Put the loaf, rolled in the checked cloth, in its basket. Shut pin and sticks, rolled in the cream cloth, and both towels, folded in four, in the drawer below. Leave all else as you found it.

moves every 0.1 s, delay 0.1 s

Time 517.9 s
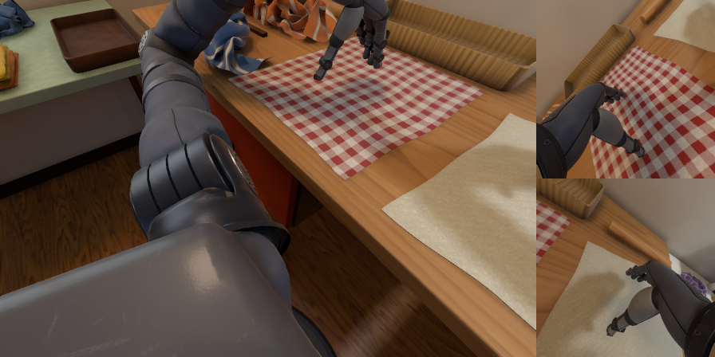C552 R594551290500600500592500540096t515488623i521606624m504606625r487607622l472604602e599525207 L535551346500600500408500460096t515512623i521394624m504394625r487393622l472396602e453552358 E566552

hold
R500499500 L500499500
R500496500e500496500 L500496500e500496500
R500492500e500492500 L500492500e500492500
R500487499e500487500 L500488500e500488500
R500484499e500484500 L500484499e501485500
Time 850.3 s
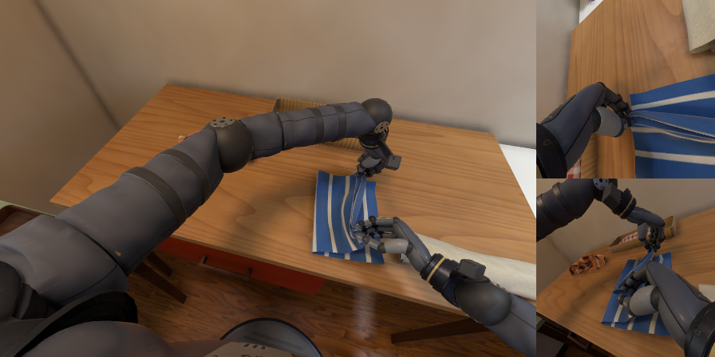C552 R552625302411540523521492597001t517543622i520559625m504559625r487554622l473555609e631585204 L568631350474596507405476479000t515460624i520444625m504445625r488450622l472447610e482572319 E515552

R503499498501500504500t498499500i501497499m501500500r500506500l499507500 L502500501501498500500t501495498i500503499m501500500r500493500l500495500
Rt497488502i501504500m500505500r500509500l500508500 Lt500507500i500495500m500494500r500492500l500492500
R501499498t497488502i500503500m500503500l500507500 L501500500i500496500m500496500r500492500l500493500
R502499498t498483502i500509500m500509500r500509500l500509500 L502500500500499500500t500512501i500490500m500491500r500491500l500494500
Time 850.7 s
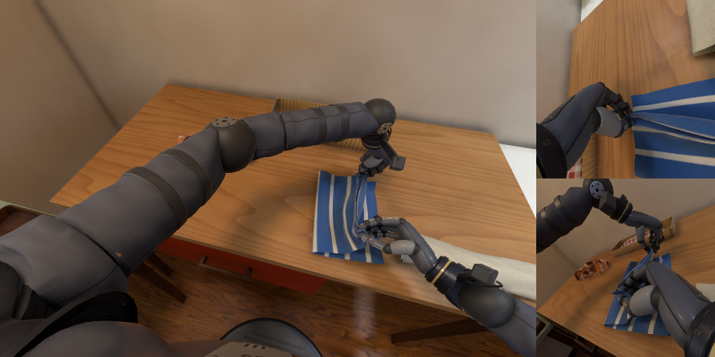C552 R554624301409533523522492597006t516539623i521560625m504561625r487559621l472561609e630586201 L568630350473596507406476476004t515462624i521443625m504443625r488444621l472443610e483572318 E515552

R504499498t499493501i500504500m500504500r500504500l500505500 L503500499t500507501i500495501m500496501r500494500l500494500
R508499498t500494500i500506500m500506500r500506500l500507500 L505500498500498499500t500506500i500494500m500495500r500494500l500492500
R512497497499500498500l500504500 L508501497500497498500t500503500m500497500r500496500
R516495496t500496500i500505500m500504500r500505500l500505500 L511501497501496498500t500503500i500496500m500496500r500496500l500495500
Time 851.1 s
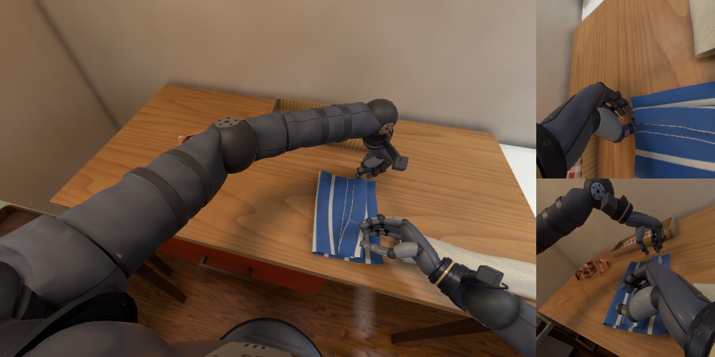C552 R556624300409533523522492597026t515526625i521567625m504567625r487567622l473569609e630584200 L570630350474596507406476475021t515472624i521435626m504435625r488435621l472434610e484572318 E515552

R518494495499500497500m500503500r500504500 L511501497501496498500t500503500i500497500m500496500r500496500l500496500
R517495495499500496500t500497500i500503500m500503500r500503500l500503500 L510500497500497497500t500503500i500497500
R515494496499500496500t501498500i500502500r500503500l500503500 L508498497500497497500t500503500i500498500m500497500r500497500l500497500
R515493496499500495500l500502500 L506495498500497497500
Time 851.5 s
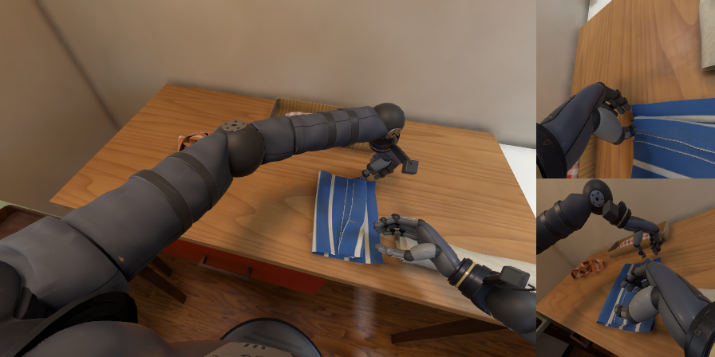C552 R563622298410538523521492597034t514522624i521572625m504572625r487572622l473574609e633576199 L574631349477597506407480470029t515475624i521431625m504431625r488430621l472428610e487572316 E515552

R515492496499500494500t500498500i500501500m500501500l500502500 L505492498500498497500t500502500i500498500m500498500r500498500
R514492496499500494500i500501500m500501500l500501500 L504490498500498497500
R513491496499500495500i500501500m500501500 L503488498500498497500t500502500i500498500m500499500r500498500l500498500
R512490496498499495500m500501500 L501488498500498497500r500499500
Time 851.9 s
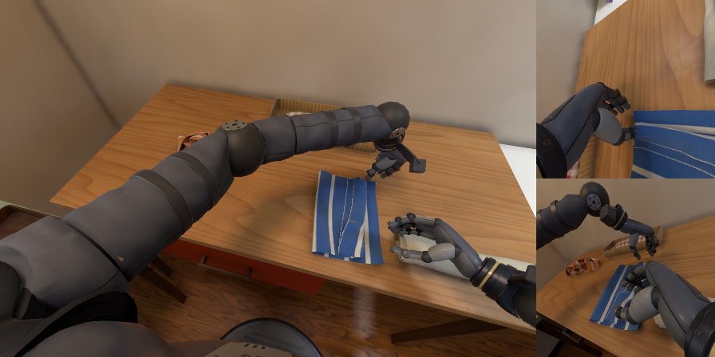C552 R569619297414545522521492597038t515520624i521573625m504573625r487574622l473577609e635565198 L577628348481598505407484466034t515477624i521429625m504428625r487428622l472426610e487572316 E515552

R510490497498499494500 L499487498499499497500t500502500i500499500m500499500r500499500e492492506
R508489498499500493500e502461511 L497487499499499496500i500499500m500499500r500499500e488490508
R508489498499500493500 L495486499499500496500t500502500i500499500m500498500l501499500e486489509
R507489498498500494500 L493486498499500496500i500499500r500499500e484491509
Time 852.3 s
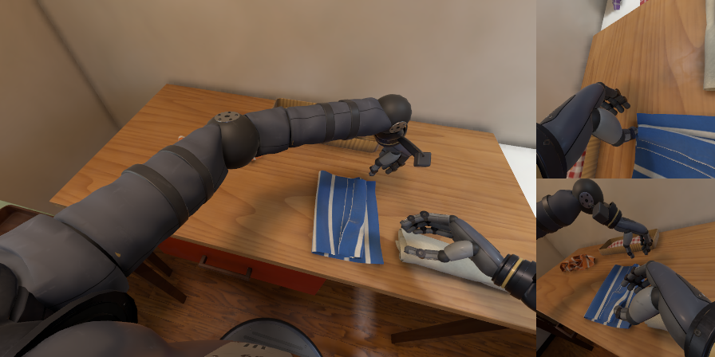C552 R574615296418553521520492598039t515520624i521574625m504574625r487574622l473577609e637550201 L577623347486599504407488464037t515479624i521427625m504427625r487427622l472425610e484569319 E515552

R507489498498500494500 L492485499499500496500i500499500r500499500e483494508
R505491498499500495500 L493488499499500497500e486497506
R503494499499500497500 L495491499499500498500e492498504
Le496498502
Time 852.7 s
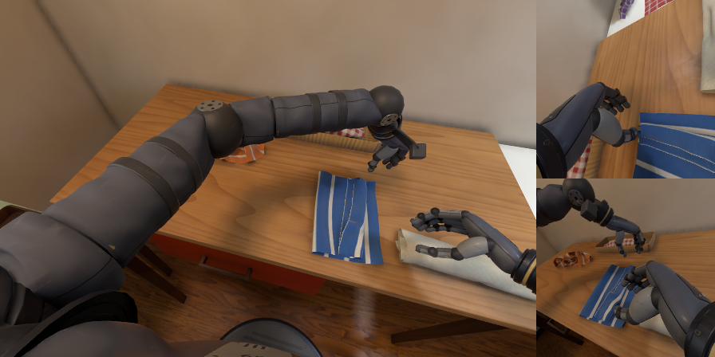C552 R577611295423561519519493598039t515520624i521574625m504574625r487574622l473577609e636539203 L574617347491600503407493464040t515480624i521426625m504426625r487425622l473424610e477566322 E515552

R500499500
hold
hold
hold
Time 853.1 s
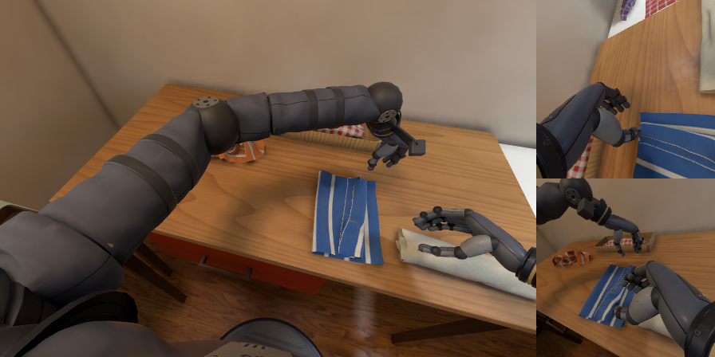C552 R577610295423561519519494598039t515520624i521574625m504574625r487574622l473577609e635537203 L574616347492600502407493464040t515481624i521426625m504426625r487425622l473424610e476565322 E515552

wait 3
R499500500
hold
hold
R500500500
hold
R501502502501501498500
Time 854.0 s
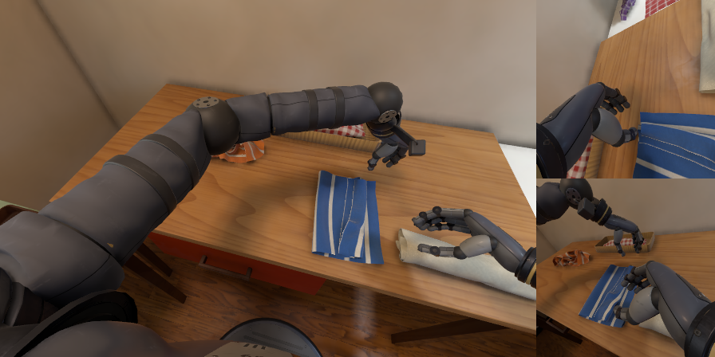C552 R577610295423561519519494598039t515520624i521574625m504574625r487574622l473577609e635537203 L574616346492600502407493464040t515481624i521426625m504426625r487425622l473424610e476565322 E515552

R503505504502502496500
R504508506503502493500
R504512508503502491500
R502515511503501489500
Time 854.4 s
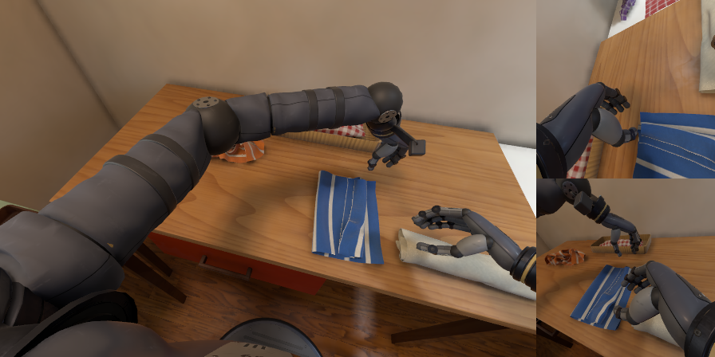C552 R579613297429566523521489597039t515520624i521574625m504574625r487574622l473577609e636542201 L574616346492600502407493465040t515481624i521426625m504426625r487425622l473424610e476565322 E515552

R499518513502499487500
R494519513501497485500
R487520513500493485500e498549507
R478518514500489484500e495553516
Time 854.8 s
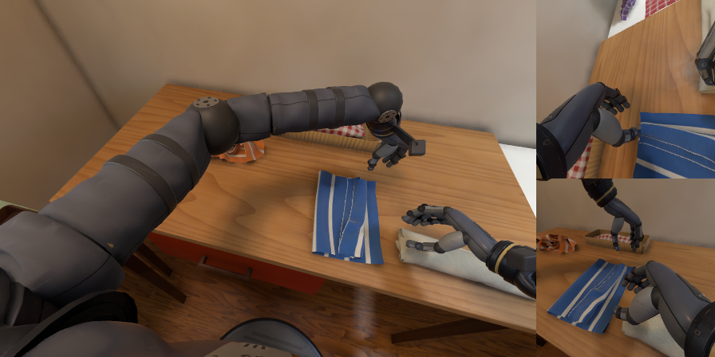C552 R578621302442578523516483597039t515520624i521574625m504574625r487574622l473577609e636558200 L574616346492600502407493464040t515481624i521426625m504426625r487425622l473424610e476565322 E515552

R469516514499484483500e493552526
R461514511499479483500e490549533
R456508508500474483500e488544539
R453503504501471483500e486537544
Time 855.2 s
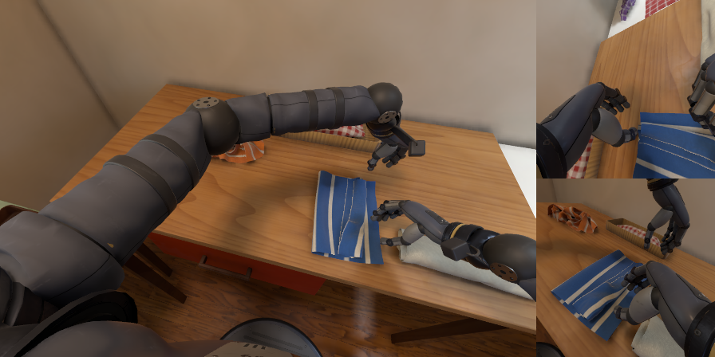C552 R564628306458590509486484598039t515520624i521574625m504574625r487574622l473577609e633580210 L574616346492600502407493464040t515481624i521426625m504426625r487425622l473424610e476566322 E515552

R454498501502469483500e483531548
R457494499503468483500e482524549
R462492497504468484500e482516547
R468491496504470486500e483510542
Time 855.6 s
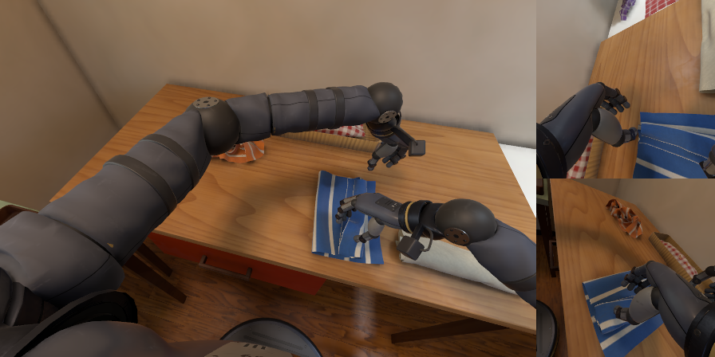C552 R546627306481598498441490580039t515520624i521574625m504574625r487574622l473577609e627593229 L574616346492600502407493464040t515481624i521426625m504426625r487425622l473424610e476565322 E515552

R475491495504474488500e485506536
R481492495503479491500e487503528
R487494496503485493500e491501520
R493496498502491496500e495500512
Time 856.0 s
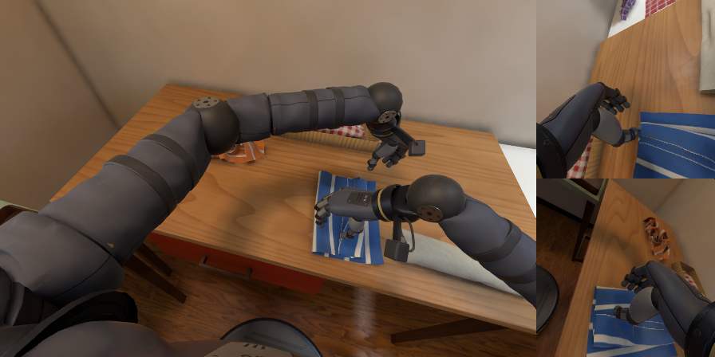C553 R537624305498600499415498553039t515520624i521574625m504574625r487574622l473577609e620597245 L574616346492600502407493464040t515481624i521426625m504426625r487425622l473424610e476566322 E515552

hold
L500499500
hold
hold
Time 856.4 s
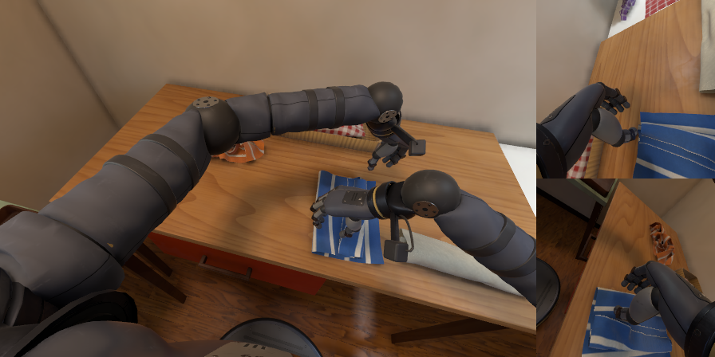C552 R536623304500600500413500549039t515520624i521574625m504574625r487574622l473577609e619596248 L574616347492600502407493464040t515481624i521426625m504426625r487425622l473424610e476565322 E515552

R500501500m500499500 L497501500t500499500i500501500r500501500
Rt500501500m500499500r500498500l500498500 L494502500500501499500t501500500r500502500l500502500
R499502499t501507499i500497500m500498500 L489503499499503498500t501493499i500504499m500502499
R499503499t500503500m500497500r500497500l500497500 L486503498499503498500t500497500i500503500m500503500r500503500l500501500
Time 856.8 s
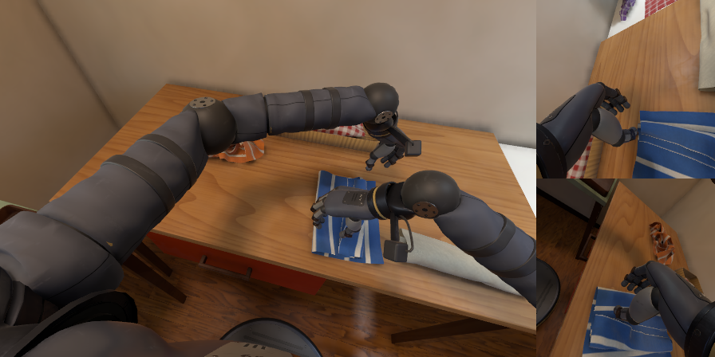C552 R536623304500600500413500549038t515520624i521574625m504574625r487573622l473576609e619596248 L572616347493600502406494465039t515480624i521427625m504426625r487427622l473425610e475566323 E515552

R499503500t500505500m500498500 L485505499499503498500t500496500i500503500m500501500l500502500
R499503500499500500500t501512498i500494499m500496499r500497500l500497500 L485506498499504498500t501489498i500506499m500503500r500503500l500503500
R499504500t500502500i500498500m500499500 L485506498499504498500t500499500i500501500m500501500
R499504500t500509498i500494499m500496499r500497500l500497500 L484506498499504497500t500493499i500504500m500503500r500503500l500503500
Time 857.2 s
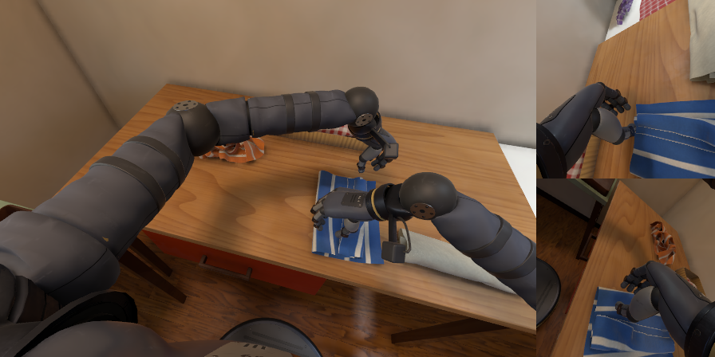C552 R536625304500600500413500549024t516530623i521568625m504570625r487570622l473572609e619597248 L566618346496600502404496471025t516471623i521433625m504429625r487430622l473427610e467569325 E515552

R500504500t499497500i500501500m500501500 L485507498499503497500t499503502i500500501
R500504499t500506499i500497500m500498500r500498500l500497500 L485508498499503498500t500498500i500502500m500501500r500503500l500503500
R500505500t500495502i500500501m500498501 L486507498499504499500t501489497i500506498m500504499
R499505500t500501500i500499500m500499500r500498500l500498500 L486508498499504499500t500499500i500501500m500500501r500502500l500502499
